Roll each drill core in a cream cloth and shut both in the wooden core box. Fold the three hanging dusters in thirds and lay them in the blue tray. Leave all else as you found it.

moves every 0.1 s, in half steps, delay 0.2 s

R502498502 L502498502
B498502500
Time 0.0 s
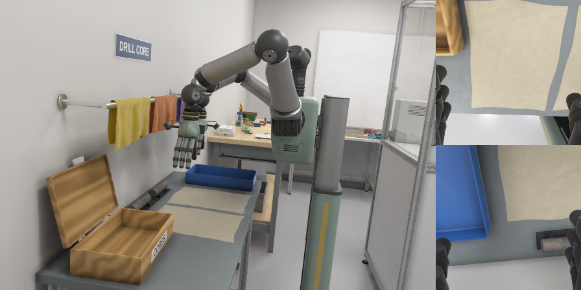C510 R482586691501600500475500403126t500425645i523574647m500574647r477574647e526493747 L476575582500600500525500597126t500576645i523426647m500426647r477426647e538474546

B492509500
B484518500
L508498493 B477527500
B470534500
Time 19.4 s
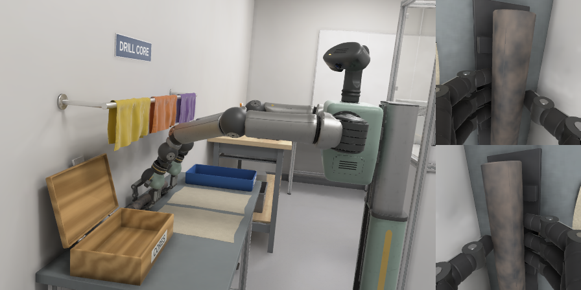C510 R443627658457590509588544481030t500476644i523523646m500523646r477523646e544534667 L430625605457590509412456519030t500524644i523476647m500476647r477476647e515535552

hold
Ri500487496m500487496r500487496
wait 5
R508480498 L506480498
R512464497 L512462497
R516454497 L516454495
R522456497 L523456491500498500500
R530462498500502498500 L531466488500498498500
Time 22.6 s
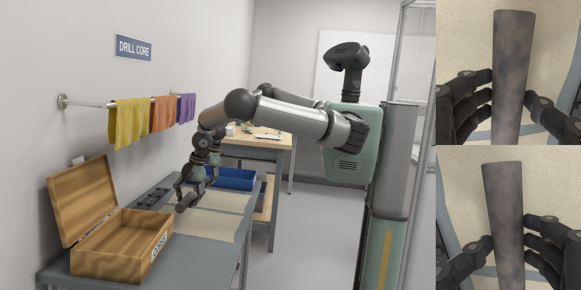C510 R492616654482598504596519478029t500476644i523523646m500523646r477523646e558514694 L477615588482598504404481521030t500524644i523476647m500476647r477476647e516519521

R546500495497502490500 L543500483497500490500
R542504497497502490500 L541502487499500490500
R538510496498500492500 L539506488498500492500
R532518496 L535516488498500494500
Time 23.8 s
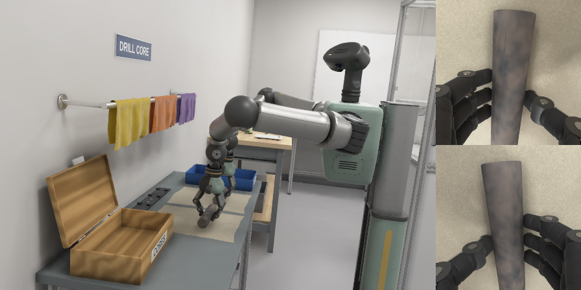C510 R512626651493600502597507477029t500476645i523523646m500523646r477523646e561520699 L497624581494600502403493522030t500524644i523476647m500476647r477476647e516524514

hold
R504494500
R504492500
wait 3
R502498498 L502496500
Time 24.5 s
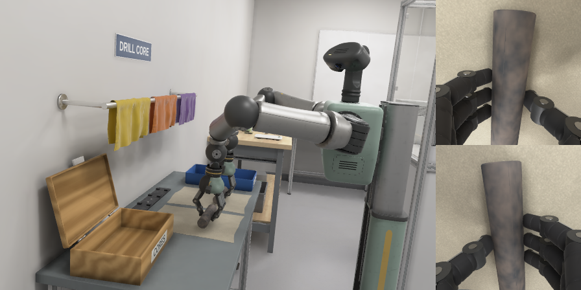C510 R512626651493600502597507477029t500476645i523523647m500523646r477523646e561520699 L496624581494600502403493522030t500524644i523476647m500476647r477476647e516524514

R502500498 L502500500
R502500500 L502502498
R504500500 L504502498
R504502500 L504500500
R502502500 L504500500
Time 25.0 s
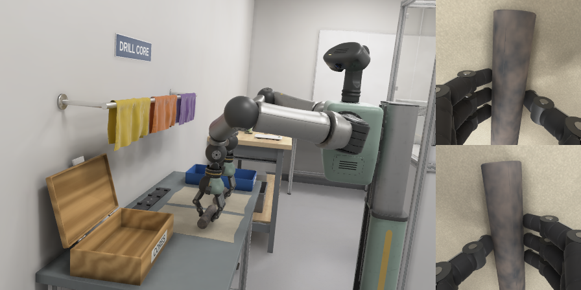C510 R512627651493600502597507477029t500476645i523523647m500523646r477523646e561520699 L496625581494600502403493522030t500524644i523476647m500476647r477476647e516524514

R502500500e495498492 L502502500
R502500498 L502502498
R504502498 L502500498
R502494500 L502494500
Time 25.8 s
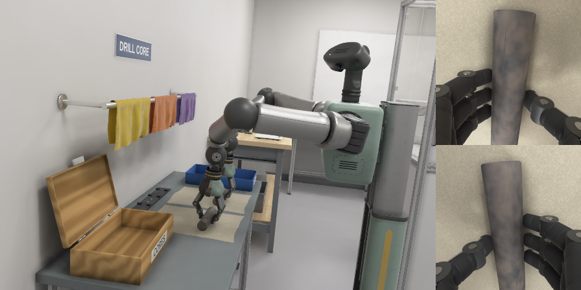C510 R511628651493600502597507477029t500476645i523523647m500523646r477523646e560520699 L496627581494600502403493522030t500524644i523476647m500476647r477476647e516525515

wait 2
L502496500
R504498500 L502498500
hold
L504498498
L504500500
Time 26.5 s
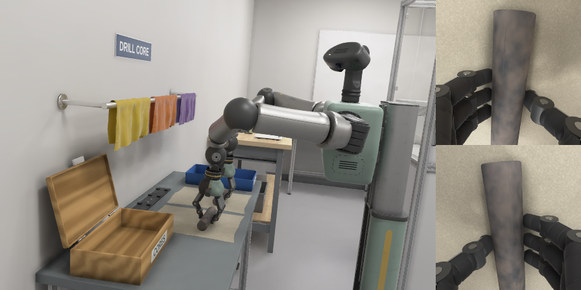C510 R512628651493600502597507477029t500476645i523523646m500523646r477523646e560520699 L496627581494600502403493522030t500524644i523476647m500476647r477476647e516525515

L502500500t500477491i500515495m500515495r500515495
hold
hold
R502496500
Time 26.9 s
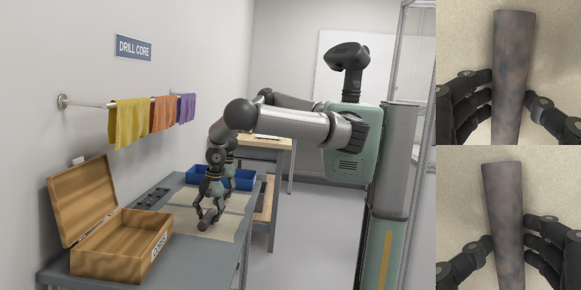C510 R512628651493600502597507477029t500476645i523523646m500523646r477523646e560520699 L496627581494600502403493522030t500524644i523476647m500476647r477476647e516526515

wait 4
R502498500t500512496i500493498m500493498r500493498 L502500500t500488496i500508498m500508498r500508498
Rt500499500i500499500m500499500r500499500 Lt500499500i500501500m500501500r500501500
Ri500501500m500501500r500501500 Lt500501500i500499500m500499500r500499500
hold
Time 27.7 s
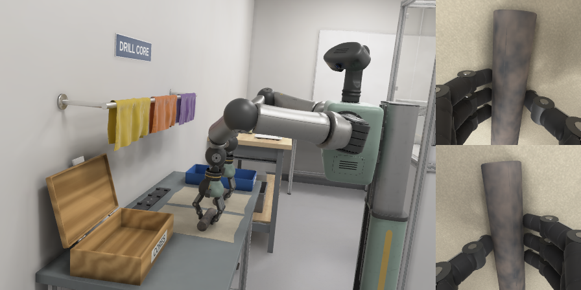C510 R512628651493600502597507477030t500475645i523523647m500523647r477523646e560520699 L496628581493600502403493522031t500525645i523476647m500476647r477476647e516526515

Rt500501500i500501500m500501500r500501500 Lt500500499i500499500m500499500r500499500
Rt500500499i500501500m500501500r500501500 Li500498500m500498500r500498500
Rt500496500i500505500m500505500r500505500 Lt500504500i500495500m500495500r500495500
Rt500494500i500506500m500506500r500506500 Lt500506500i500495500m500495500r500495500
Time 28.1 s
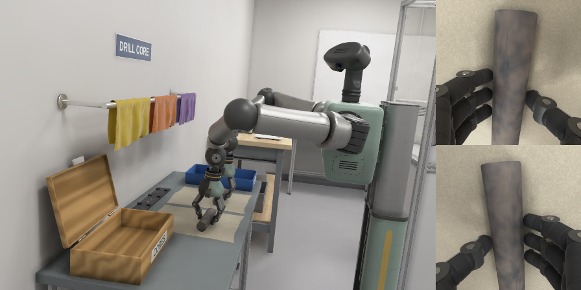C510 R512628651493600502597507477034t500473645i523525647m500525647r477525646e560520699 L496628581493600502403493522034t500527645i523475647m500475647r477475647e516526515

Rt500494500
Rt500497500 Lt500503501
hold
hold
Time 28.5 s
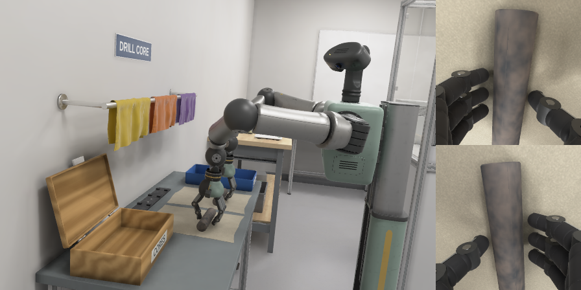C510 R512628651493600502597507477044t500468645i523530647m500530647r477530647e560520699 L496628581494600502403493522044t500532645i523470647m500470647r477470647e516526515

hold
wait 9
R502478498 L502484500
R504456498 L502470500
R504448498 L502462498
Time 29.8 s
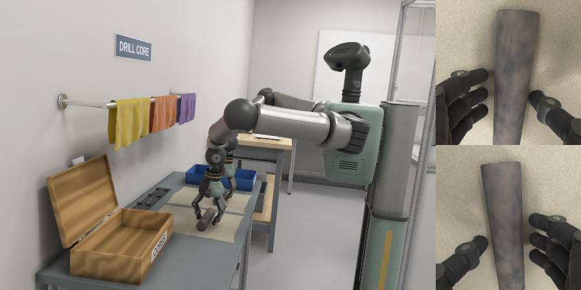C510 R512628651493600502597507477045t500468645i523531647m500531647r477531647e560520699 L496628581494600502403493522045t500532645i523470647m500470647r477470647e516526515

R504450494500500498500 L504462498
R505460482 L504464498500502500500
R506472468 L504468494e506470500
R509486454500500498500 L507474488e508466498
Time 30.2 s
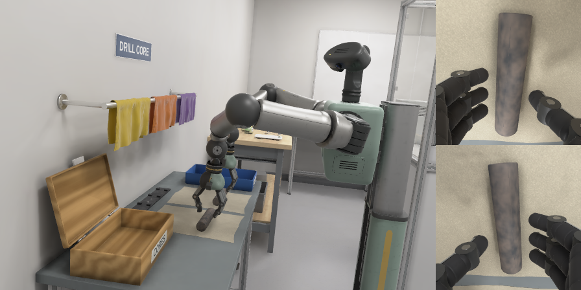C510 R512617650493600502597507477045t500468645i523531647m500531647r477531647e562515699 L497620581493600502403493522045t500532645i523470647m500470647r477470647e517522514

R509494444498500498500 L511476485e508472493
R512498439 L515484477
R512498437500500498500 L520490469498500498500
R512498437 L522496465498500496500
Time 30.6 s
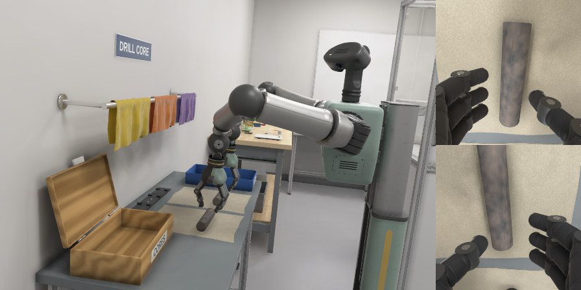C510 R513615640495600501597505477045t500468645i523531647m500531647r477531647e559513694 L498614579493600502403493523045t500532645i523470647m500470647r477470647e518516512

R512498435498500498500 L524498465
R512498437498500498500e477500452 L524500463498500496500
R512498437500500498500e477498448 L524498463
R512498437500500498500e479502449 L524498465
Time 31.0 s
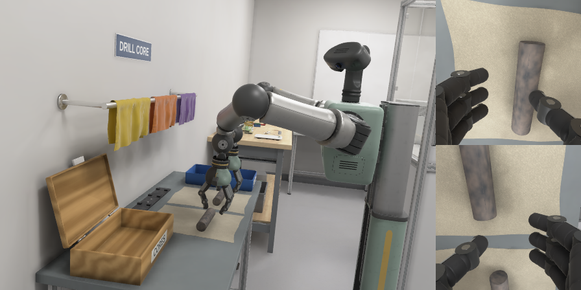C510 R516615626496600501597504477045t500468645i523531647m500531647r477531647e554514685 L503614571495600501403495523045t500532645i523470647m500470647r477470647e521515505

R512498437498500498500 L524498465500500498500
R512498441498500498500 L522498467500500496500
R512498443 L522500469498500496500
R512500443498500498500 L520504473
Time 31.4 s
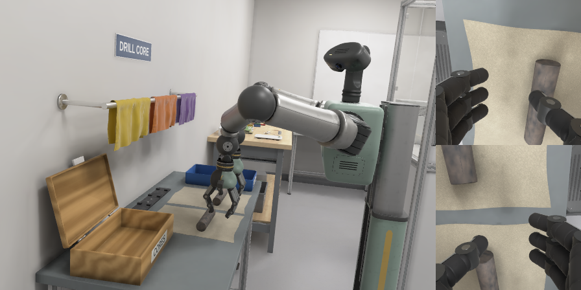C510 R518614612498600501597502477045t500468645i523531647m500531647r477531647e549514674 L508614563497600501403497523045t500532645i523470647m500470647r477470647e524516497

R511502447 L515508479498500498500
R511508457500500498500 L513516485
R508518468 L511522491
R505532482 L506528494
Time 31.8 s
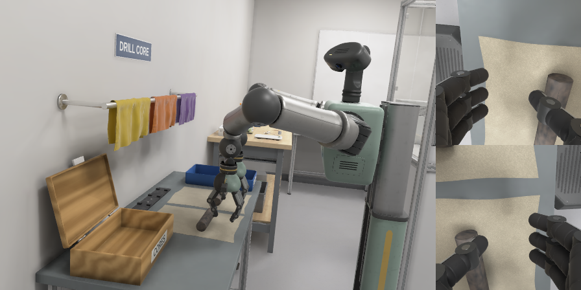C510 R520615599500600500597500477045t500468645i523531647m500531647r477531647e546515664 L511616558499600500403499523045t500532645i523470647m500470647r477470647e526517492

R504540492 L502528500e494510506
R502526498 L502518502
R502508500
hold
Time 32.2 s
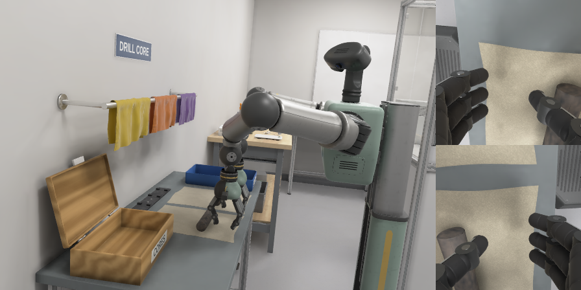C510 R521622595501600501597500477045t500468645i523531647m500531647r477531647e544520659 L512622556500600500403500523045t500532645i523470647m500470647r477470647e526520492

hold
hold
hold
R502500504 L502498504
L502496504
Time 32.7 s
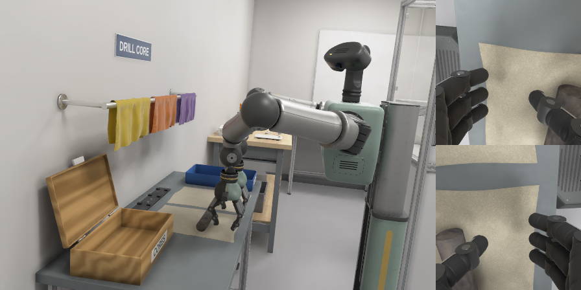C510 R521622595500600500597500477045t500468645i523531647m500531647r477531647e544520659 L512622556500600500403500523045t500532645i523470647m500470647r477470647e526520492

hold
L502498502
hold
hold
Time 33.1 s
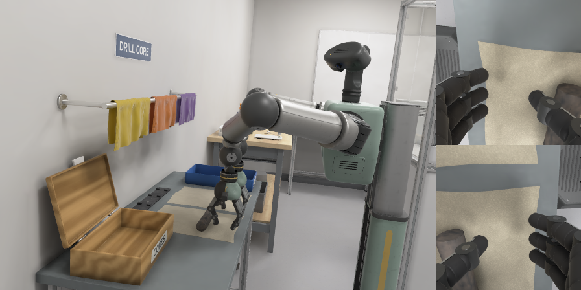C510 R521622596500600500597500477045t500468645i523531647m500531647r477531647e544520659 L512622557500600500403500523045t500532645i523470647m500470647r477470647e525520492

R502504502 L502504502
R502510502 L502512502
R504512500 L500516502
R504512500 L498516502500498500500
R504514502 L500516500
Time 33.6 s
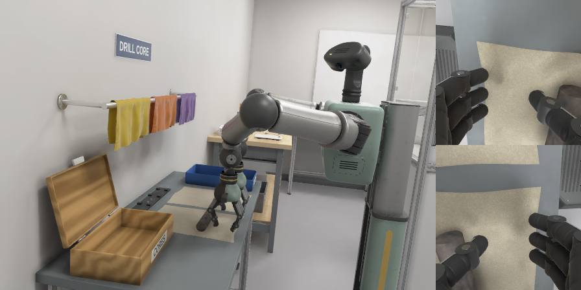C510 R520624596500600500597500477045t500468645i523531647m500531647r477531647e544521659 L512624557500600500403500523045t500532645i523470647m500470647r477470647e525521492

R504516502 L500514500
R504514500 L500514502
R504510500 L500514502
R504506502
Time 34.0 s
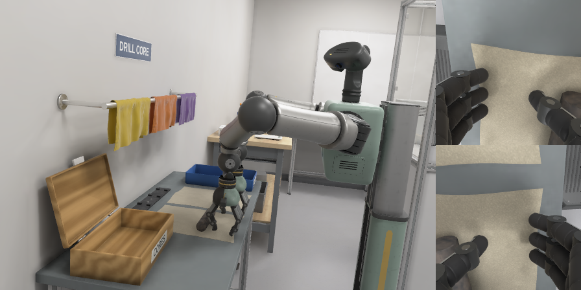C510 R521627596500600500597500477045t500468645i523531647m500531647r477531647e543523659 L511627557500600500403500522045t500532645i523470647m500470647r477470647e524523493

L502500502
hold
hold
hold
R502500500 L502500500
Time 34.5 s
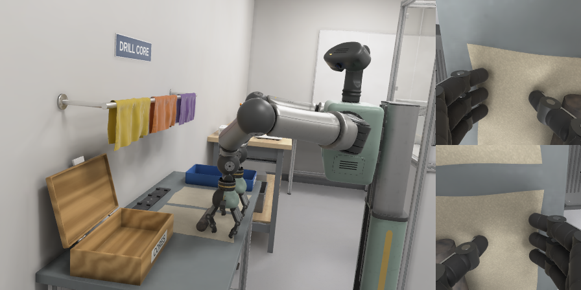C510 R521629596500600500597500477045t500468645i523531647m500531647r477531647e543525659 L511629557500600500403500523045t500532645i523470647m500470647r477470647e524524494

R502502500 L502504500
R502504500 L502504500
R502504502 L502504502
R502504502 Lt500500499
R502504502
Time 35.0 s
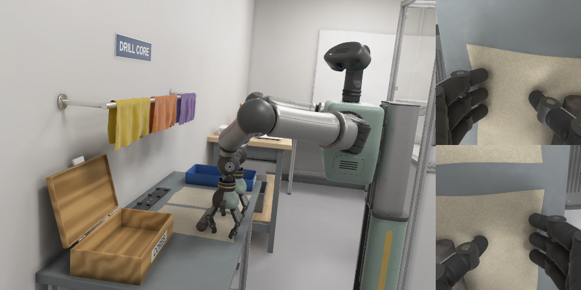C510 R521630596500600500597500477045t500468645i523531647m500531647r477531647e543525658 L511630557500600500403500523045t500532645i523470647m500470647r477470647e524524494

hold
Lr500499500
hold
hold
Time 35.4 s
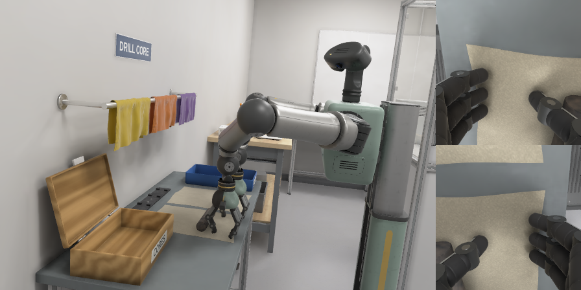C510 R521630596500600500597500477045t500468645i523531647m500531647r477531647e543526658 L510630557500600500403500523045t500532645i523470647m500470647r477470647e524525494

R502500502498500500500 L504504500500500500500
R502502502498500498500 L504504500500500498500
R502504502498498496500 L502502500500500498500
R502504500 Lt500500501
R502504500500500500500 L504504500
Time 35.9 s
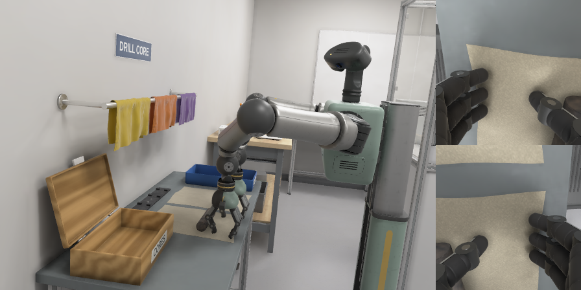C510 R521631596501600499597499477045t500468645i523531647m500531647r477531647e543526659 L510630557501600500403501523045t500532644i523470647m500470647r477469647e523525494

hold
hold
L504504502500500498500m500499500
hold
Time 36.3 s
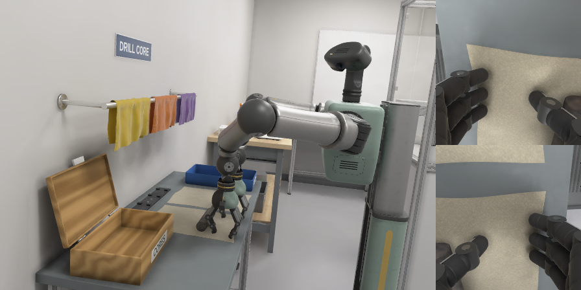C510 R521631596502600499597498478045t500468645i523531647m500531647r477531647e543526659 L510630557501600500403501523045t500532645i523470647m500470647r477469647e524525494

Ri500499500
L504504500m500500499
Lm500501500
Li500500499
R502504502t500503500i500496500m500496500r500497500 L502504500t500496500i500504500m500503500r500503500
R498504502t500505500i500495500m500495500r500495500 L500504502500500500500t500495500i500505500m500505500r500505500
R496504502i500495500m500495500 L498504502t500495500m500505500
R498504502t500504500i500495500m500495500r500495500 L498504502t500495500i500505500m500505500r500505500
R498504504t500504500i500495500m500495500r500495500 L498504502t500495500i500505500m500505500r500505500
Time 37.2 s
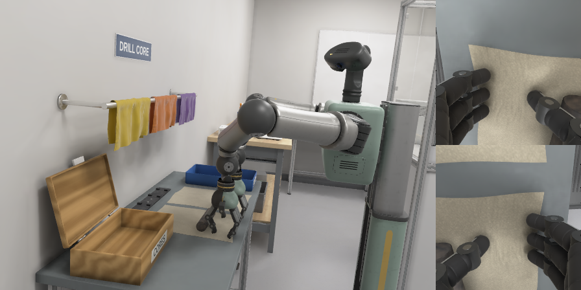C510 R520631596502600499597498478039t500471645i523527647m500528647r477528646e543526659 L510630557500600500403500522039t500530645i523473646m500473646r477472647e524525494

R496504504t500504500i500495500m500495500r500495500 L498504502t500495500m500505500r500505500
R496504504t500504500i500495500m500495500r500495500 L498504502t500495500i500505500m500505500r500505500
R496504504t500504500i500495500m500495500r500495500 L498504502t500495500i500504500m500505500r500505500
R496504504t500504500i500495500m500495500r500495500 L498504502t500496500i500504500m500505500r500505500
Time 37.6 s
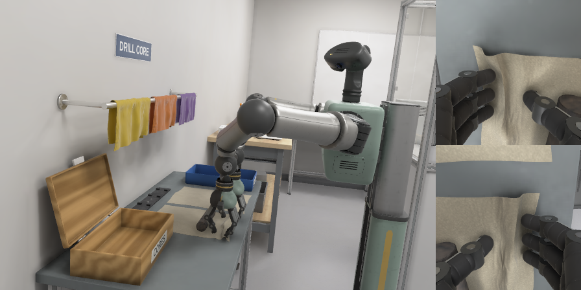C510 R519631596502600499597498478029t500475644i523522646m500522646r477522646e543526658 L509630558500600500403500522029t500525645i523478646m500478646r477478647e523525494

R498504504i500495500m500495500r500496500 L498504502t500496500i500504500m500504500r500505500
R498504504t500503501i500496500m500495500r500496500 L498506502t500496500i500504500m500504500r500505500
R496504504t500503501i500496500m500496500r500496500 L498504502t500496500i500504500m500504500r500505500
R496506504t500503500i500496500m500496500r500496500 L498504502i500504500m500504500r500505500
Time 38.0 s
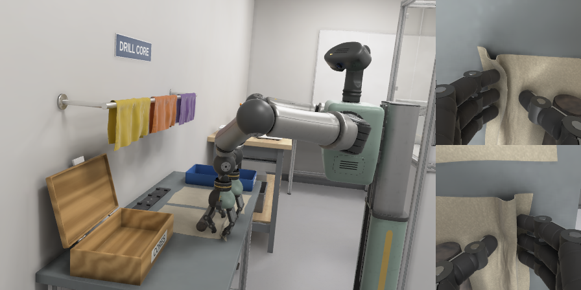C510 R518631596502600499597498478020t500479644i523516646m500516646r477517646e543527658 L507630558501600500403500523019t500520644i523483646m500483646r477483646e523525495

R496504504t500504500i500496500m500496500r500496500 L498504502t500496500i500504500m500504500r500505500
R496504504i500496500m500496500r500496500 L498504502i500504500m500504500r500504500
R496504504t500503501i500496500m500496500r500496500 L498504502t500497501i500504501m500504501r500504501
Rt500503501i500496500m500496500r500496500 L498504502t500497501i500504501m500504501r500504501
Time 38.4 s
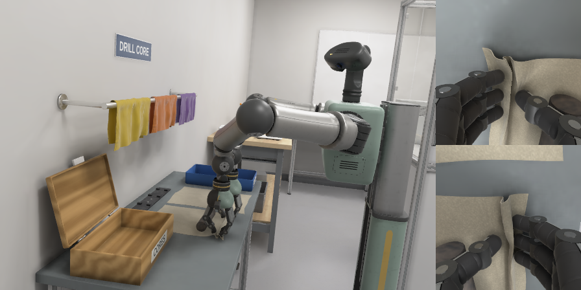C510 R517631597502600499597498478010t500484644i523512646m500512646r477512646e543527658 L506630558501600500403501522010t500516644i523487646m500488646r477489646e523525495

R500504502t500503501i500496501m500496501r500496501 Lt500497500i500504500m500504500r500505500
Rt500503501i500496501m500496501r500496501 Lt500496500i500505500m500505500r500506500
Rt500504500i500496500m500495500r500496500 Lt500496500i500505500m500505500r500506500
Rt500505500i500495500m500494500r500495500 Lt500496500i500504500m500505500r500505500
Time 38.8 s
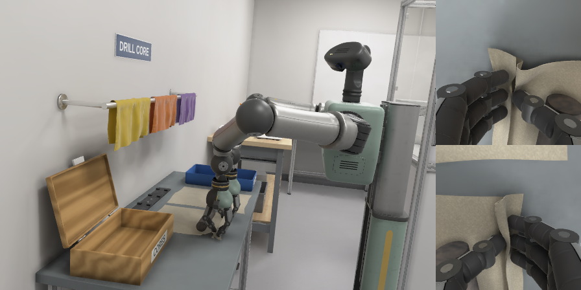C510 R516631597502600499597498478002t500488645i523507647m500508647r477508647e543527658 L506630558501600500403501522002t500513645i523492646m500493647r477494647e523525496

Rt500501500i500495500m500498500r500494500 Lt500496500i500505500m500505500
Rt500502499i500499500m500498499r500499500 Lt500496499i500501500m500503499r500502499
Rt500510496i500496498m500493497r500496498 Lt500488495i500505498m500507497r500506497
Rt500518492i500492496m500489496r500493496 Lt500480490i500509495m500512494r500511495
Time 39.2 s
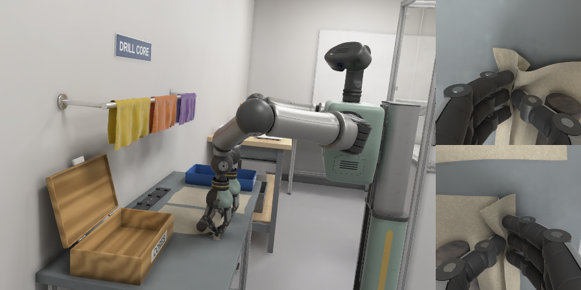C510 R516631597502600499597498478000t500488646i523502647m500506648r477503647e543526658 L506630558501600500403501523000t500512645i523497647m500495647r477499647e523525496

Rt500523489i500490495m500486494r500490495 Lt500478489i500510495m500514494r500511495
Lt500479489
Li500503499
hold
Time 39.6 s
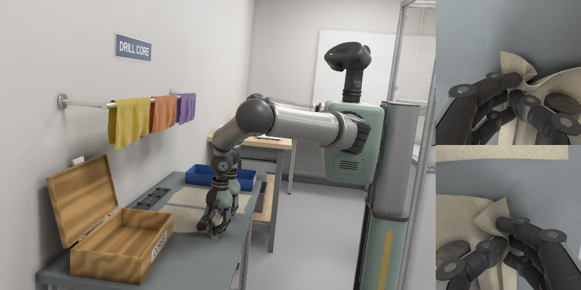C510 R516631597501600499597498478000t500490645i523495643m500507647r477498645e543526658 L505630559501600500403501523000t500510645i523505642m500494647r477504645e523525496

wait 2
R504498504 L502498498
R504490504500502500500 L502492498
R502484506502502502500 L500486498
R502480506t500520489m500483493 L500480500498500502500
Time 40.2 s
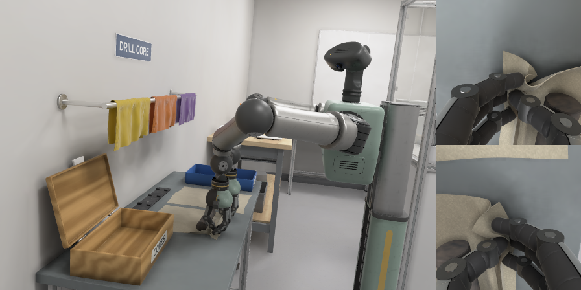C510 R516631596502600499598498478000t500491645i523492642m500508647r477498644e543526658 L505629559501600500403501523000t500509645i523507642m500493647r477504645e523525496

R500480506502500502500 L498478500
R496482508 L496480500
R492482507 L492482502
R490482507 L490482501
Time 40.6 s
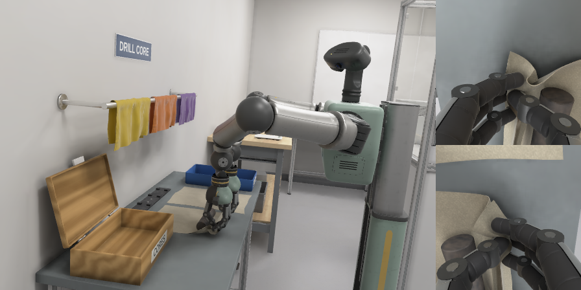C510 R515627597500600500597499478000t500492645i523492642m500508648r477498644e543524658 L505626559500600500403500523000t500509645i523507642m500493648r477504645e523523496

R490482507 L488482501
R489484509 L488484501
R487486509 L486486503
R485488509 L484488503
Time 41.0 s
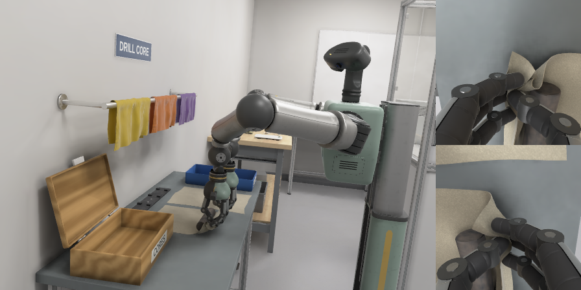C510 R513624597500600500597500478000t500492645i523492642m500508648r477498644e544522658 L502622559501600500403501523000t500509645i523507642m500493648r477504645e523521496

R485492509 L484490503
R485492509 L486492503
R487492509 L486492503
R487492509 L486494503
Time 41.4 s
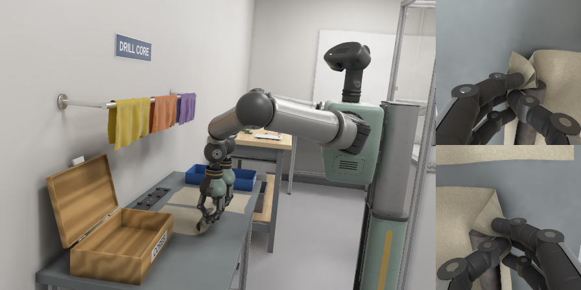C510 R509621598500600500597500478000t500492645i523492642m500508648r477498644e544521657 L499620560501600500403501523000t500509645i523507642m500493648r477504645e523520498

L492496502
R500498506
hold
hold
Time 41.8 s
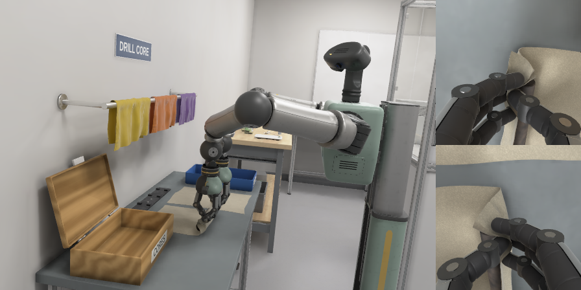C510 R506620599500600500597500478000t500492645i523492642m500508648r477498644e544520657 L496619561501600500403501523000t500509645i523507642m500493648r477504645e522520499

hold
R498498506500502500500 L498498500
R492498507 L492498502
R488498507 L488498503
R488498507 L488498503
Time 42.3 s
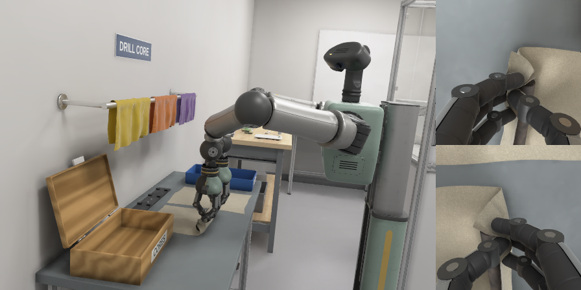C510 R506620599500600500597500477000t500492645i523492642m500508648r477498644e544520657 L495619561500600500403500523000t500509645i523507642m500493648r477504645e522520499

R488498507 L488498503
R488498505 L486498503500500502500
R486498505 L486498503
R486498507 L486498505
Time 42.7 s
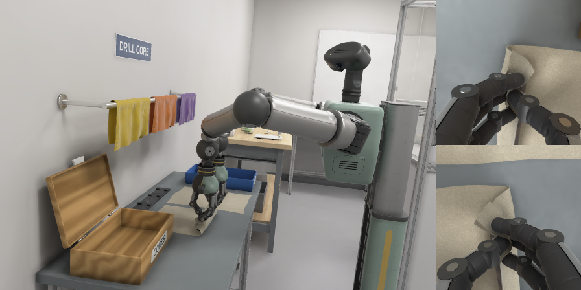C510 R502620600500600500597499477000t500492645i523492642m500508648r477498644e544520656 L492619562501600500403501523000t500509645i523507642m500493648r477504645e521520501

R485498509 L486498505
R485500509 L486498505
R486500507 L486498503
R486500505 L486500503
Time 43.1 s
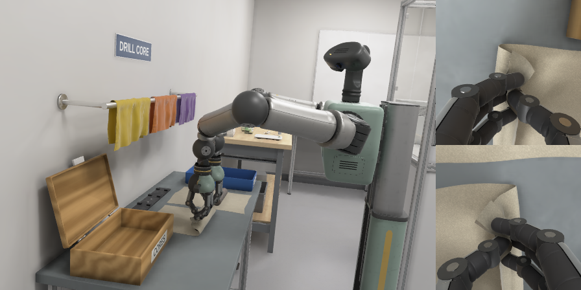C510 R499620600500600500597499477000t500492645i523492642m500508648r477497644e543521654 L489619563500600500403500523000t500509644i523507642m500493648r477505645e520520503

R486500507 L486500503
R488500507 L486500503e495496518
R488498507 L486500503
R488498507 L488498505
